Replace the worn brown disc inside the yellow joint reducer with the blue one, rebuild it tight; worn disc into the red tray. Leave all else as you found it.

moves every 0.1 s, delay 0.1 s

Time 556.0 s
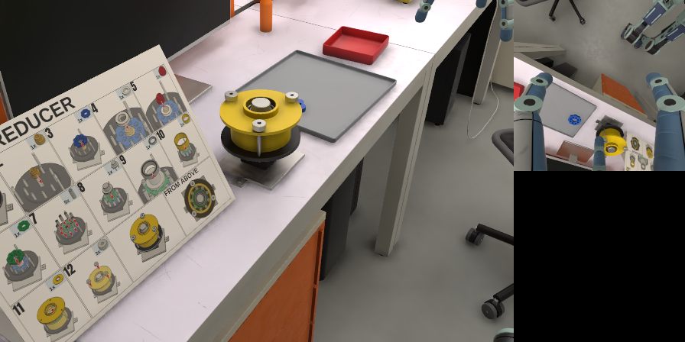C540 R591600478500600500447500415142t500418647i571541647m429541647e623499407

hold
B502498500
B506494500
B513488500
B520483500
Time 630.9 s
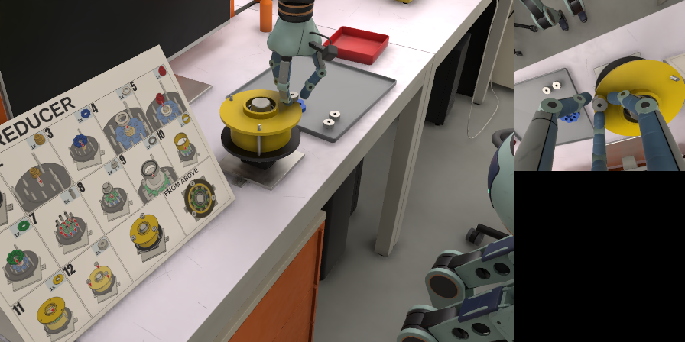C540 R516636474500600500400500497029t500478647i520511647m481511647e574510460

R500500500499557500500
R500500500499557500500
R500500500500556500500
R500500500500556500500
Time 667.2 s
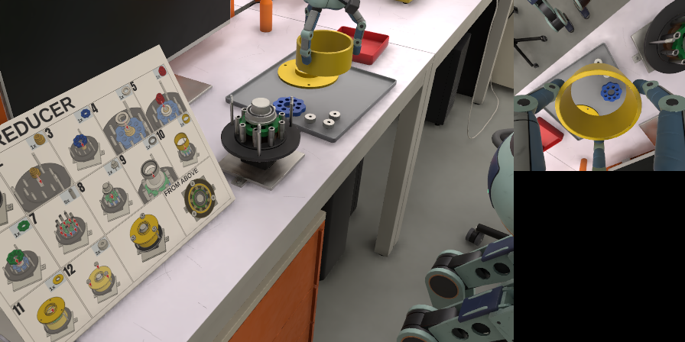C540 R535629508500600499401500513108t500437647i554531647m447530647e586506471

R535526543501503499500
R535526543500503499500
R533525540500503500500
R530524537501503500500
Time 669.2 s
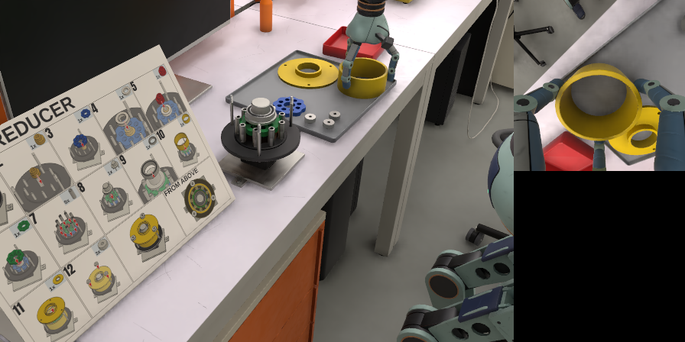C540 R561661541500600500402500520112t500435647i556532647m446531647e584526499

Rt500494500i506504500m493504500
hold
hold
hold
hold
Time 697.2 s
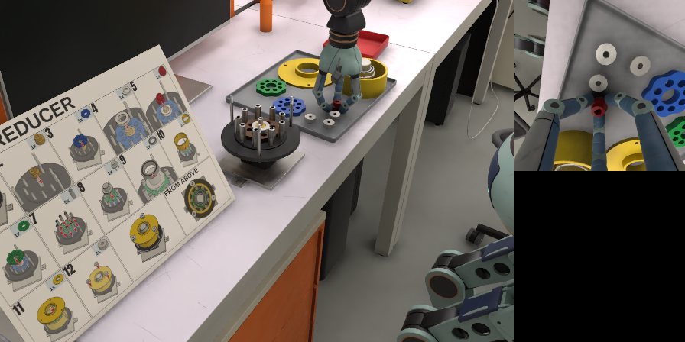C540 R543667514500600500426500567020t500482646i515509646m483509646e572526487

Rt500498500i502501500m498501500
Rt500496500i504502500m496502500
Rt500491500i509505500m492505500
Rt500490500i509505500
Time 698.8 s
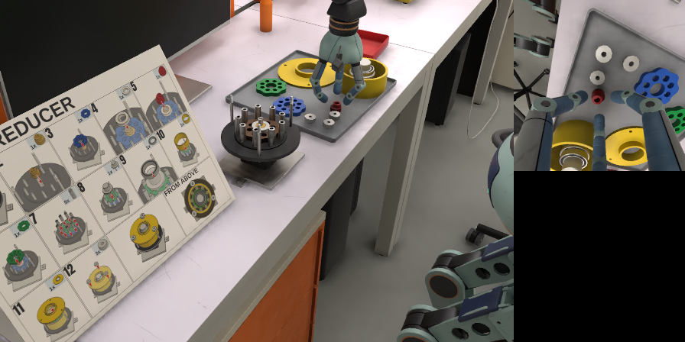C540 R543658513500600500425500566040t500472646i524514646m476514647e575521485

R481469479500491500500
R475468472500488500500
R471465468499487500500
R470464467499486500500
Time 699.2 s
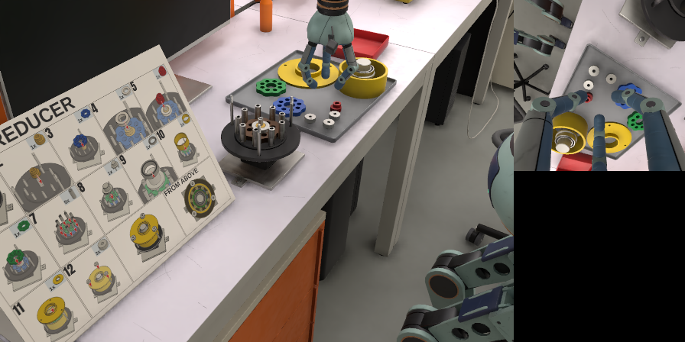C540 R534644503500600500416500555041t500471646i525515647m476514647e578513475

R471465468500486500500
R474471471500487500500
R477481474499489500500
R477490474499489500500
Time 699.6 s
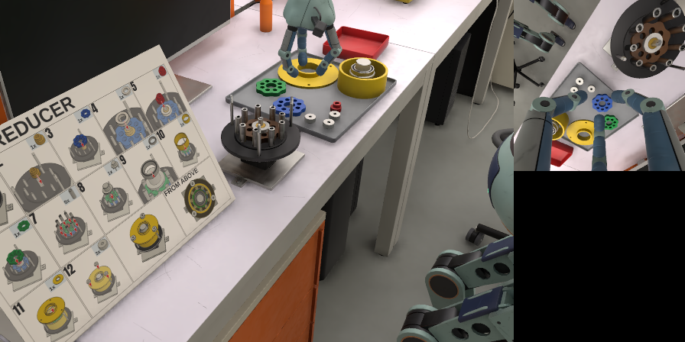C540 R522630490500600501407500537041t500471646i525515647m476514647e580508465

R472495469499487500500
R469498465500486500500
R468499464500485500500
R471504468499486500500
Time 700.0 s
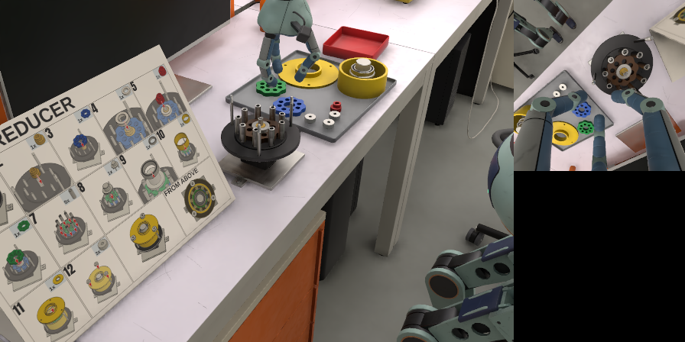C540 R510628476500600500402500518041t500471646i525515647m476514647e576509460

R478512475499489500500
R486521484500493501500
R493528493
R498529499
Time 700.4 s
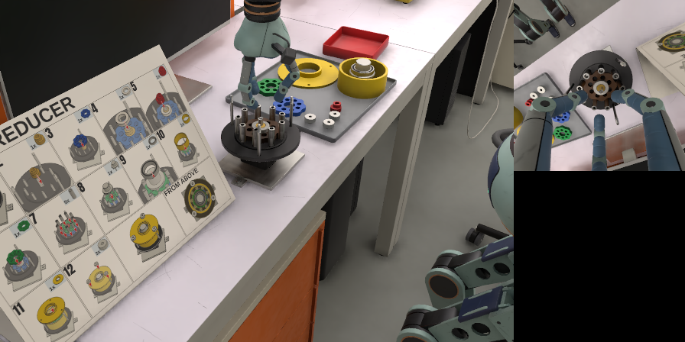C540 R502634466500600500400500504041t500471646i525515647m476514647e568514456

R500526500
R501522500
R501520500
R500515500
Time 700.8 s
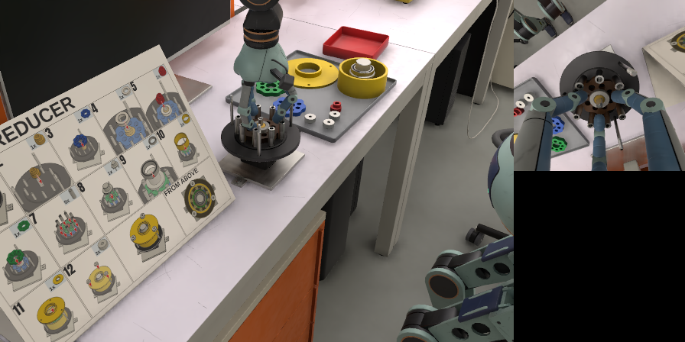C540 R502645466500600500400500504041t500471646i525515647m476514647e562520457

hold
Rm499501500
hold
hold
Rt500504500i496498500m504498500
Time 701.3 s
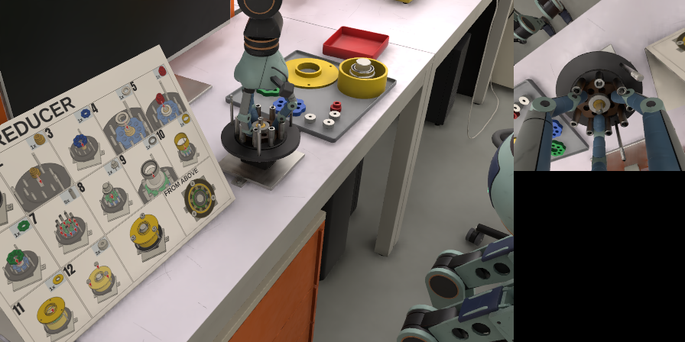C540 R502648466500600500400500504041t500471646i525514646m475514646e561521458

hold
Rt500504500
Rt500504500i496498500m504498500
Rt500504500i497498500m504498500
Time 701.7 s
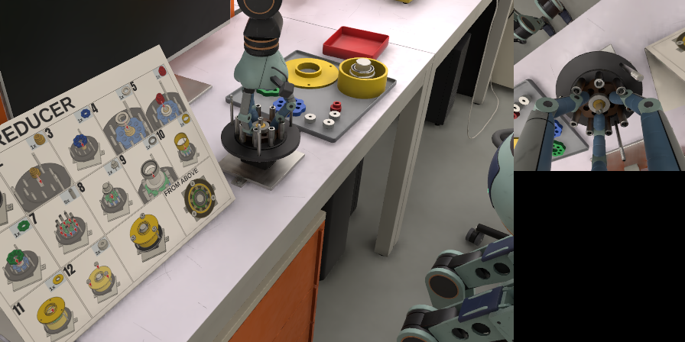C540 R502648466500600500400500504034t500475646i522513646m478512646e561521458

Rt500504500i497498500m504498500
Rt500499500i500499500m500499500
Rt500502499i496497498m504497498
Rt500505498i493496497m507496497
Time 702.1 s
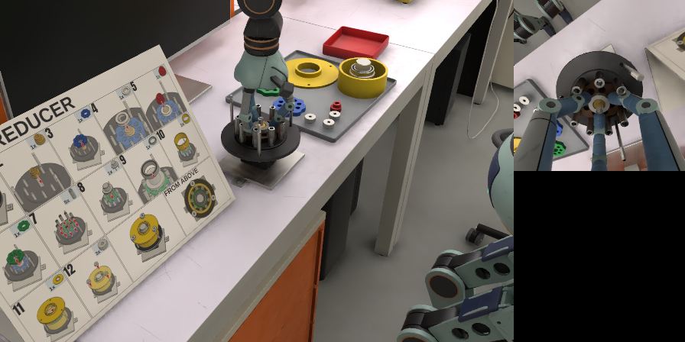C540 R502648466500600500400500504030t500477647i520512647m480511647e561521458

hold
hold
hold
R500496500
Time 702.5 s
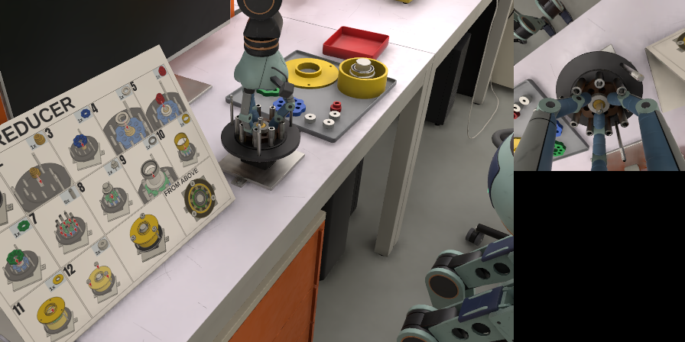C540 R502648466500600500400500504028t500478646i519511646m481511646e561522458

R500490500
R501482500
R501476500
R500469501
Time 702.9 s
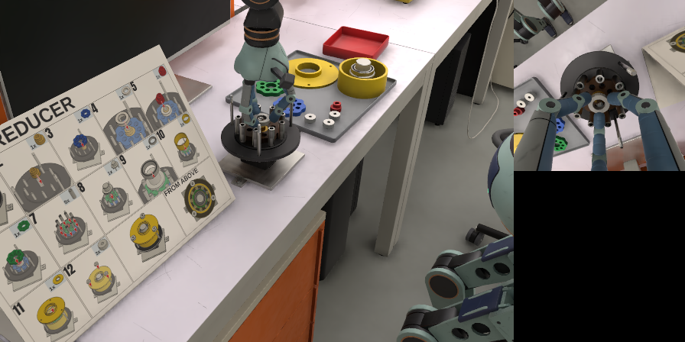C540 R502642466500600500400500504028t500478646i519511646m481511646e563519457

R502465504
R508471512
R514481522
R520492533
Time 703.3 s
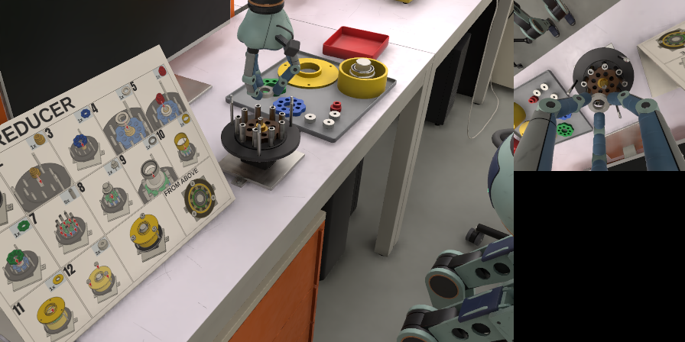C540 R504629470499600500400499504028t500478646i519511646m481511646e570513457

R525499540
R528507545
R529513547
R530522546500500499500
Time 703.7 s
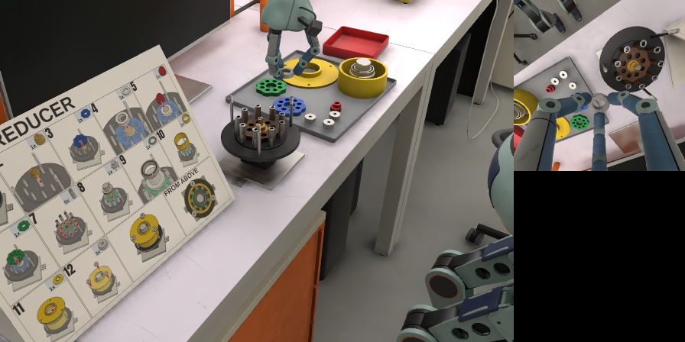C540 R515630488499600500400499504028t500478646i519511646m481511646e576510463

R527528543
R526532542
R525534541
R525534538
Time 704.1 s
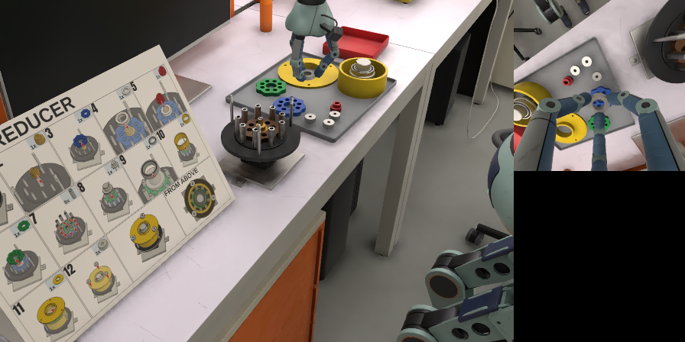C540 R528645509500600499400500504028t500478646i519511646m481511646e575516477

R523532535
R518529529
R513528521
R507526511
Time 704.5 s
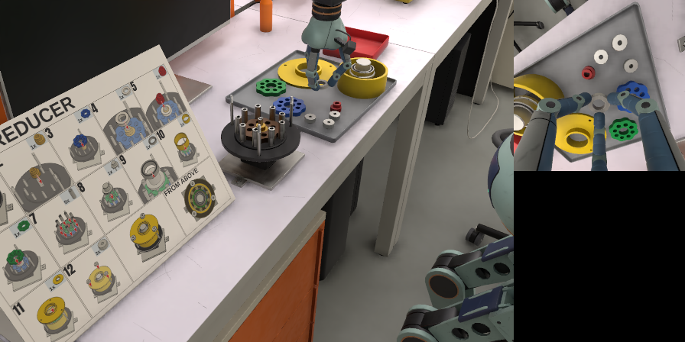C540 R535656521500600499400500504028t500478646i519511646m481511646e574522485

R502524503
R500519500
R500514499
R500507500
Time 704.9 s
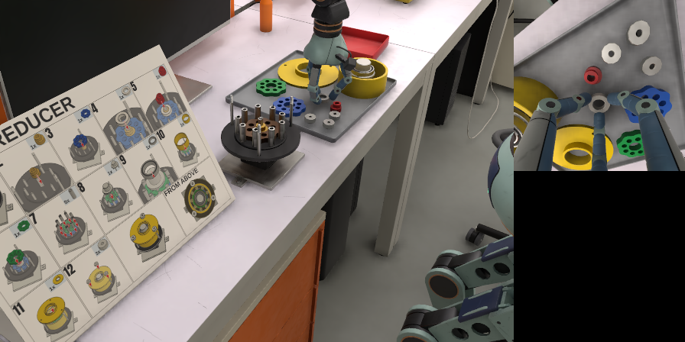C540 R536666523500600500400500504028t500478646i519511646m481511646e571529490

hold
hold
Rt500503498i496497498m504497498
Rt500501500i499499500m501499500
Rt500499500i501501500m499501500
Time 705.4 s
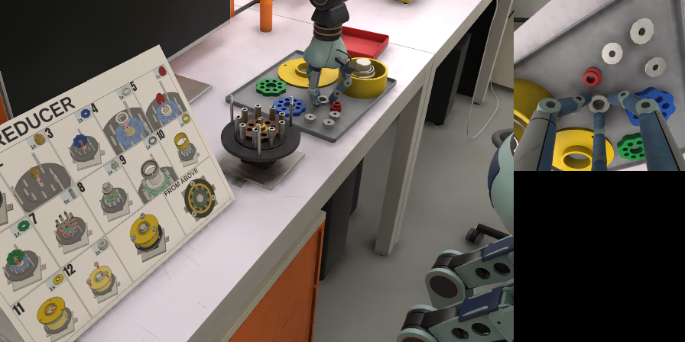C540 R536667523500600500400500504028t500478646i519511646m481511646e570530490

Rt500497500i503502500m497502500
Rt500495500i504503500m496503500
Rt500496500
Rt500497500i503502500m497502500
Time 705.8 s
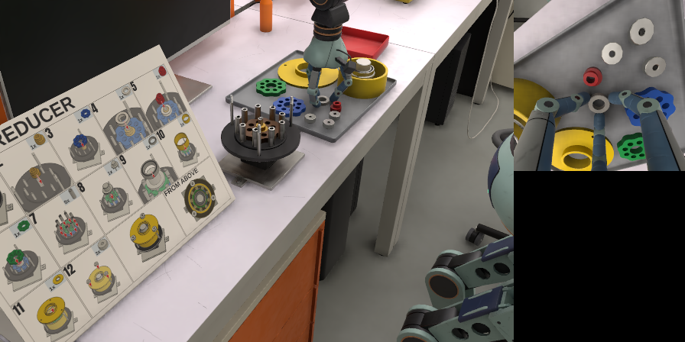C540 R536667523500600500400500504034t500475646i521512646m479512646e570530490

hold
hold
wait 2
R500487499t500488500i511506500m489506500
R499472497500503500500t500477500i520511500m480511500
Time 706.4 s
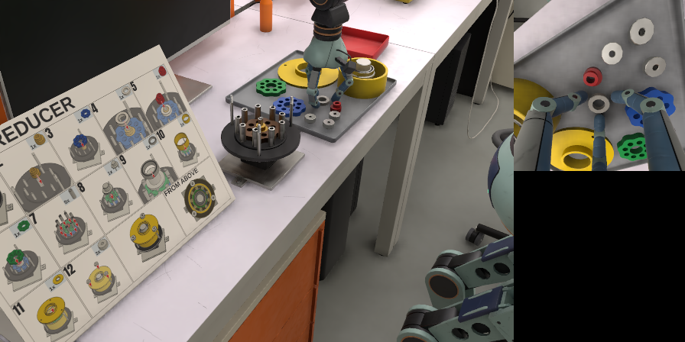C540 R536667523500600500400500504040t500472646i524514646m476514646e570530490

R494464490500511500500
R487464481500520500500i512507500m488507500
R480464470500531500500t500496500
R476465463500540500500
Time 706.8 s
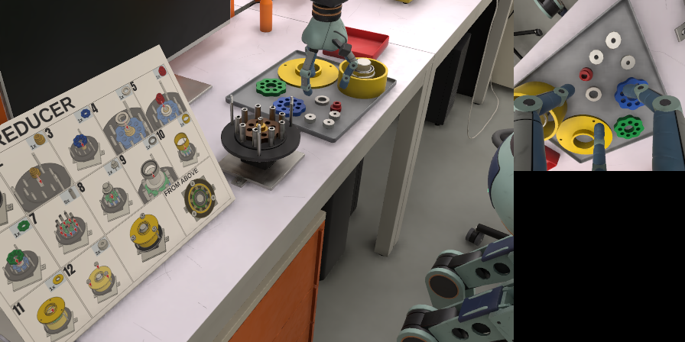C540 R533651516500600500403500526084t500450646i543525646m457525646e574519480

R474464459499545500500
R473464457499547500500
R472467455499549500500
R470472453499551500500
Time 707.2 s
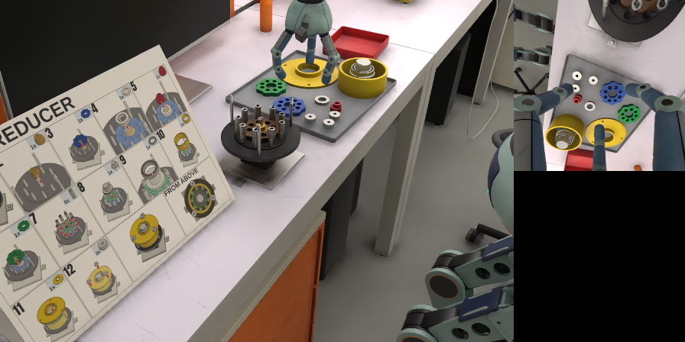C540 R523637501500600500433500575085t500449646i544525646m456525647e576512471

R469481451499553500500
R468490451500554501500
R470496454500550501500
R475500461499542501500
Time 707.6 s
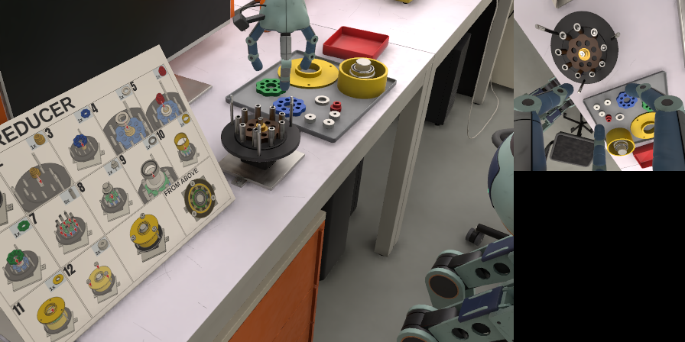C540 R510628480500600501506499600085t500449646i544525646m456525647e574510461

R483512472499530500500
R490524483499519500500
R495530493499509501500
R498530498
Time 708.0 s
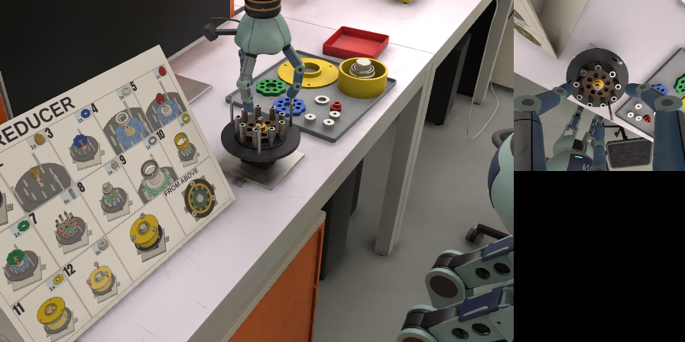C540 R502633467501600500551499586085t500449646i544525646m456525647e568515457

R500528500
R500524500500500500500
R500521501
R500518501
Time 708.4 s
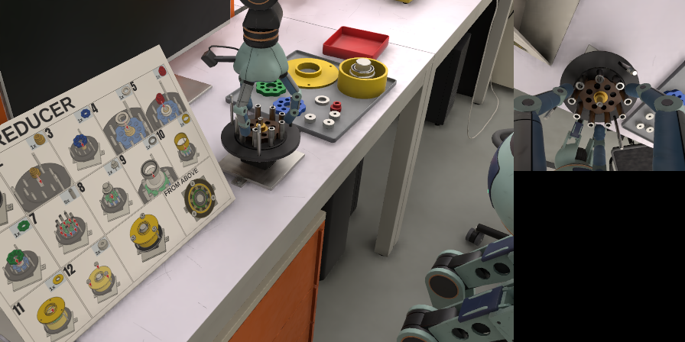C540 R502645466500600500553500585085t500449646i544525646m456525647e562520458

R501511500
hold
hold
R500500500
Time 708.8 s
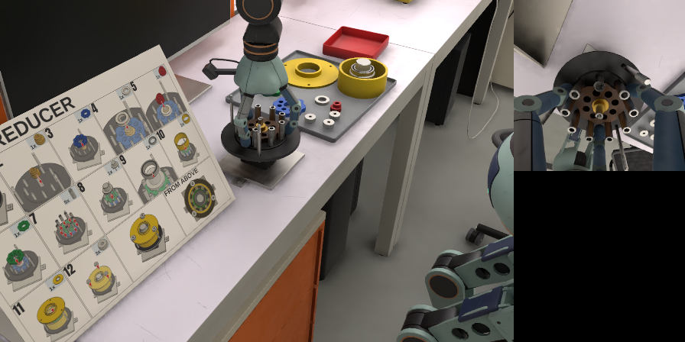C540 R502650466500600500553500585085t500449646i544525646m456525647e559523458

Rt500505500i496497500m504497500
hold
Rt500505500i496497500m504497500
Rt500505500i499500500m501500500
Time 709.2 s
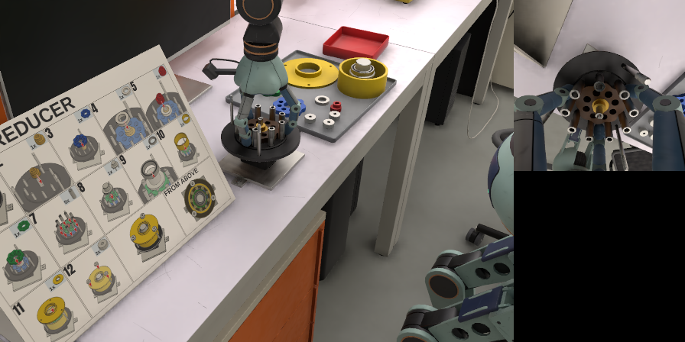C540 R502650466500600500553500585079t500453646i541524647m459524647e559523458

Rt500505500
Rt500505500i501501500
Rt500505500
Rt500505500
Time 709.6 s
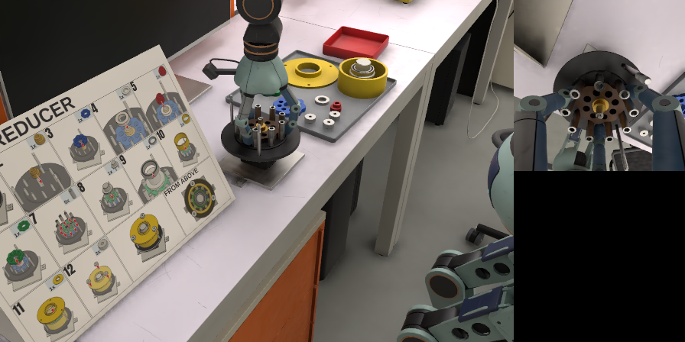C540 R502650466500600500553500585074t500459646i541523646m459524647e559523458

Rt500505500
Rt500505500
Rt500501500i499499500
Rt500503499i494497499m506496499
Rt500506498i490494498m511494498
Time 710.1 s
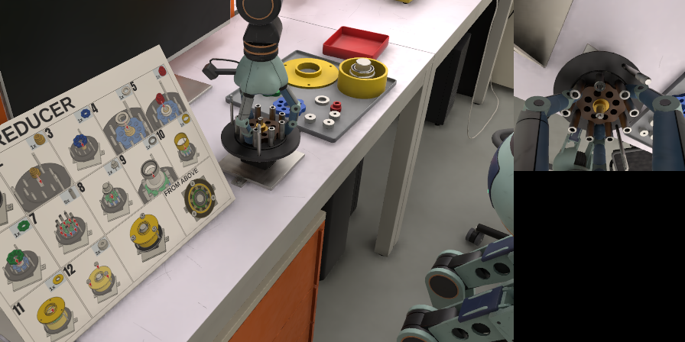C540 R502650466500600500553500585072t500463647i541523646m459524647e559523458

Rt500509498i488493498m513492498
Rm510494499
hold
hold
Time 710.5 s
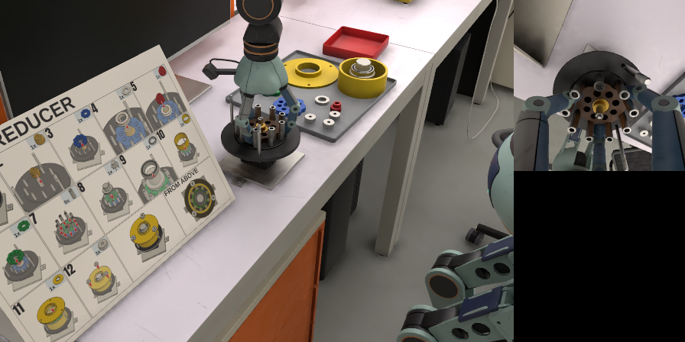C540 R502650466500600500553500585067t500464646i539522646m462522646e559523458

R500493500i490494499
R500484500
R500474500
R501467500
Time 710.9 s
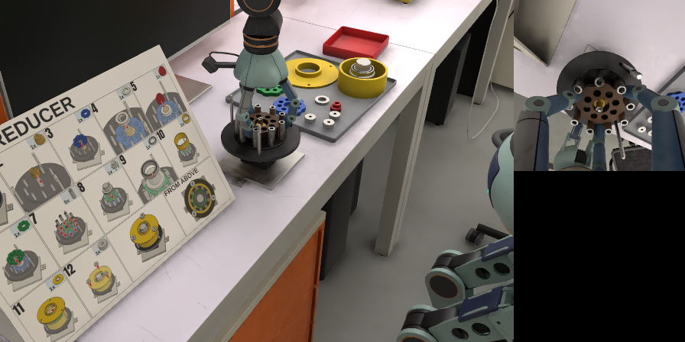C540 R502646466500600500553500585067t500464646i539522646m462522647e561521458

R501463502
R503464506
R508474517500501500500
R513485529500502500500
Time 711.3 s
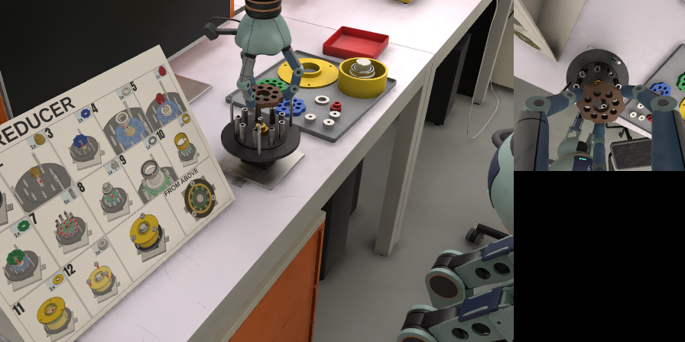C540 R503630468500600500553500585067t500464646i539522646m462522647e569514457

R519495539
R523500547500502499500
R525502551500502499500
R526503553500502500500
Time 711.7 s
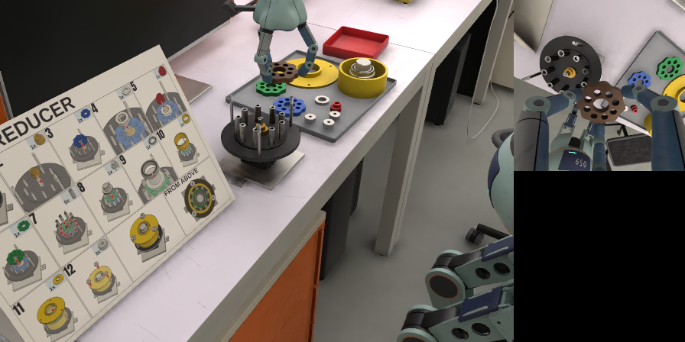C540 R511629486500600499556501583067t500464646i538522646m462522647e574511462

R527505553501503500500
R527506554501503500500
R526506553501502500500
R526506553501502499500t500508498i491493498
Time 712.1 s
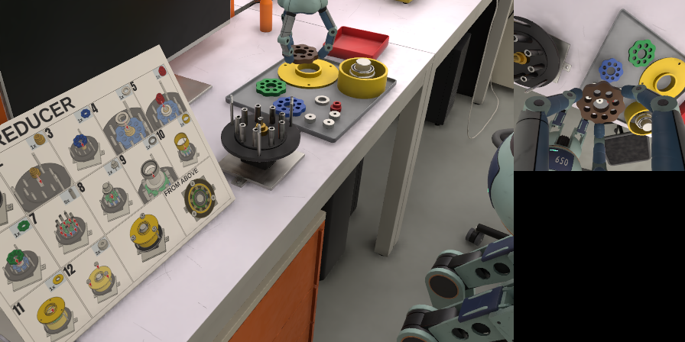C540 R524631512499600499559501581067t500464646i538522646m462522647e579512474

R527506554501503499500
R527507554
R526507554501502500500
R526507553501503500500
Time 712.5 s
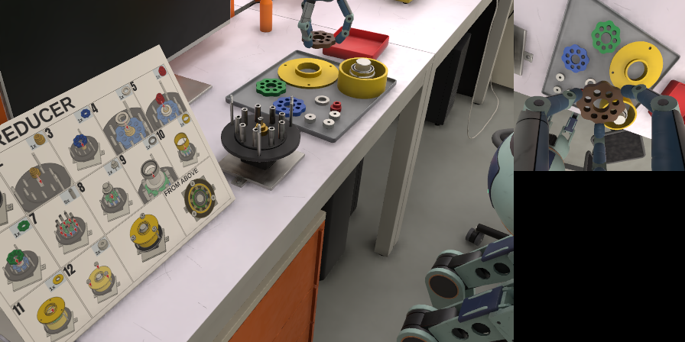C540 R534633533500600499561501579067t500464646i539522646m462522647e580516483

R526506553
R526506554500502500500
R526506553500503500500
R527507553501503500500
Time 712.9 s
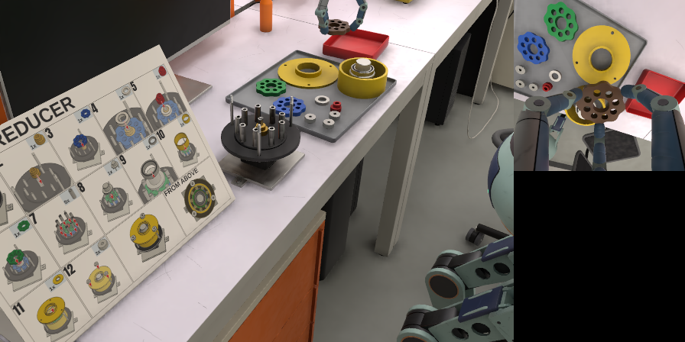C540 R545636557500600499564501577067t500464646i539522646m462522647e583523495

R527507554501502500500
R526506554501502499500
R526506552501503499500
R524507548501503500500
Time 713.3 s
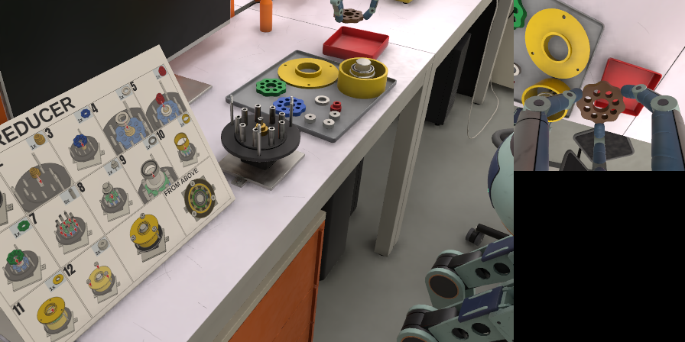C540 R556639580500600499567501574067t500464646i539521646m462522647e588535509

R521510541
R516514533501501500500m509493498
R509517520
R504519509
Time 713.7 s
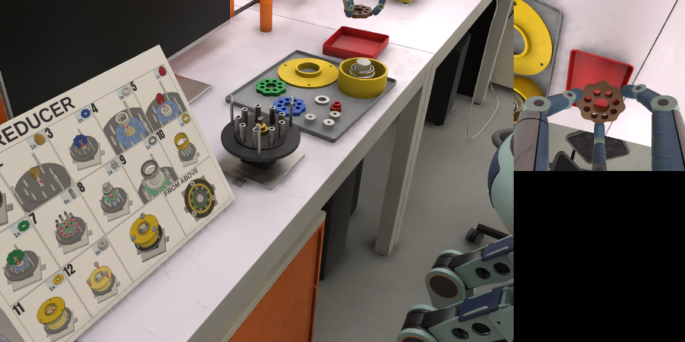C540 R564644597500600499569501572067t500464646i539522646m462522647e592549520

R501512502
R500504500
hold
hold
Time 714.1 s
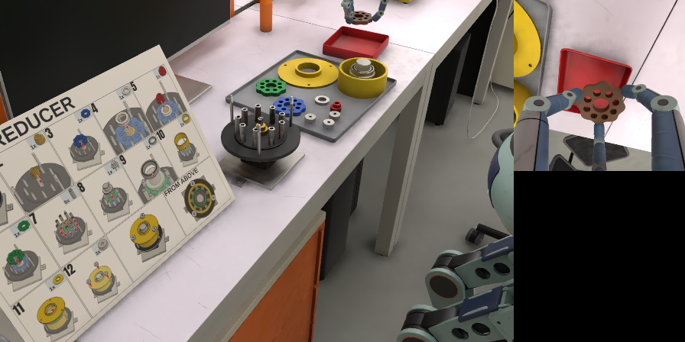C540 R565648598500600500569500572067t500464646i539521646m462522646e593554522

R499509497
R499520494
R500527493500499500500
R500529495
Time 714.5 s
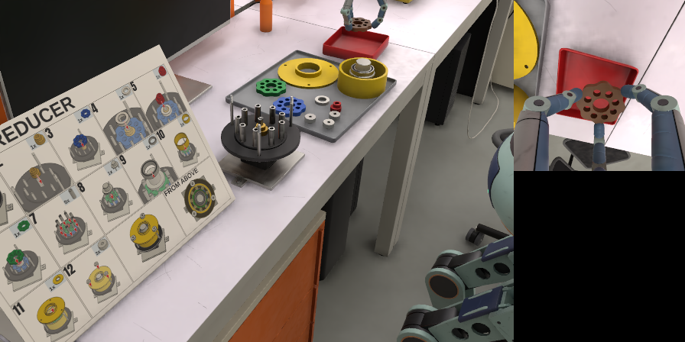C540 R565654596500600500569500573067t500464646i539521646m462522646e592555522

R500526497
R499521499
R500516500
R500512500
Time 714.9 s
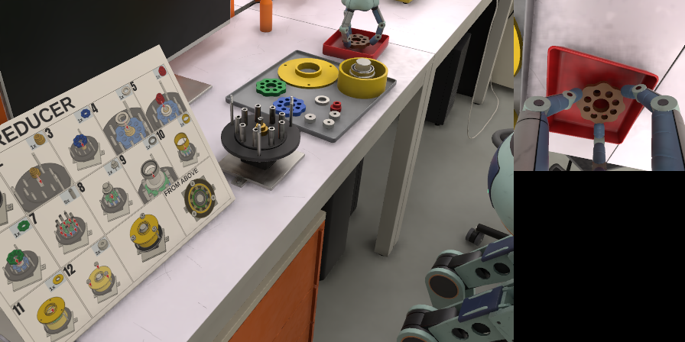C540 R565665595500600500568500573067t500464646i539521646m462522646e591560523

R500506500
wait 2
Rt500506499i493495499m506495499
Rt500502500i498498500m502498500
Rt500499500i501501500m499501500
Rt500497500i503502500m497502500
Rt500496500i504502500m496502500
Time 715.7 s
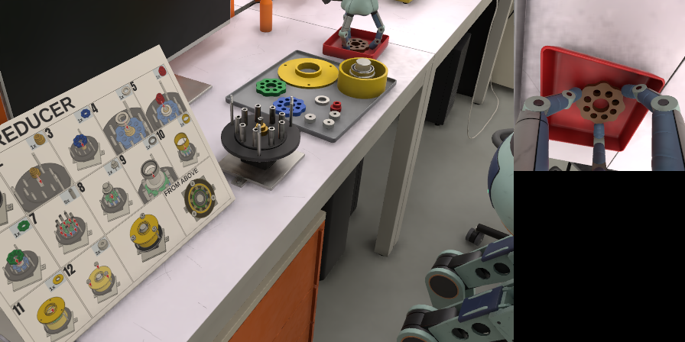C540 R565667595500600500568500573070t500462647i540522647m461522647e591562524

Rm497502500
Rt500494500i501500500m500501500
Ri499500500m502499500
hold
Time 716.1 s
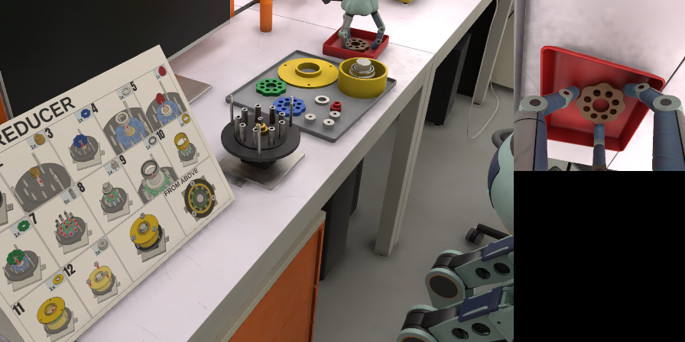C540 R565667595500600500568500573077t500457647i542523646m458524647e591562524

Ri499500500
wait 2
R500487500t500495500i502502500m496502500
R500473499
R497468494500498500500t500495500
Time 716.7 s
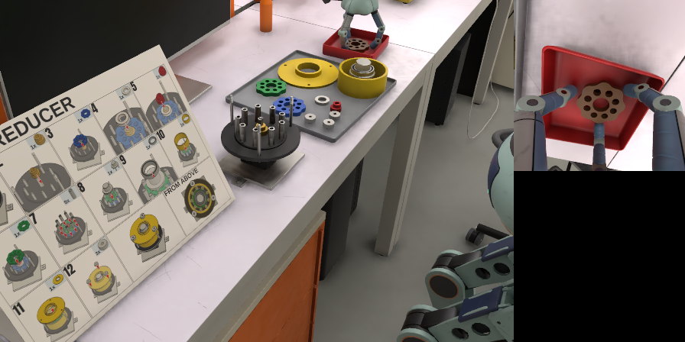C540 R565665595500600500568500573078t500454647i542524646m459523647e591561523

R492471488500496500500
R485481477500492500500m499501500
R479490466500489500500
R472494456499486500500
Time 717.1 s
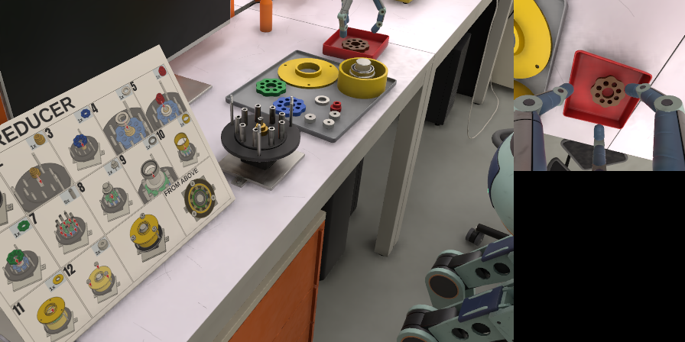C540 R561653589500600500563500577085t500449647i543525646m456525647e590549518

R468494449499483500500
R466494446500482500500
R466493446500482500500
R466494446499483500500
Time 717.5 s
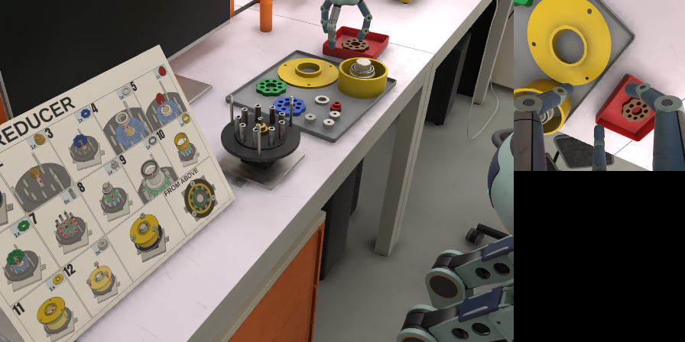C540 R548651568500600501543499590085t500449647i543525646m456525647e583536507

R466496446499483500500
R467498447499482500500
R467500447499482500500
R467502447499483500500
